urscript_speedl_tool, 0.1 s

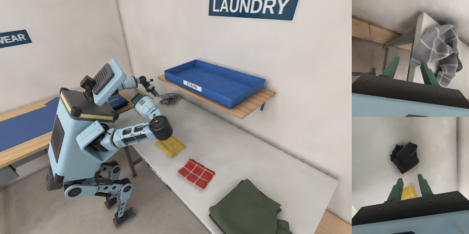R -194 710 984, 31 88 36, 71 -47 53, 39. L -246 848 1548, 59 80 -7, 53 -46 -71, 57. Base. Camera 860, -3 59 80, 100 6 0

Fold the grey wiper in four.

speedl(in_tool([0.000, 0.000, 0.000, 0.00, 0.00, 0.00]), a=5) # right
rq_move(165) # right
speedl(in_tool([-0.023, 0.040, 0.026, -0.04, 0.02, -0.06]), a=5) # left
rq_move(122) # left
set_base([0.000, 0.000, 0.00])
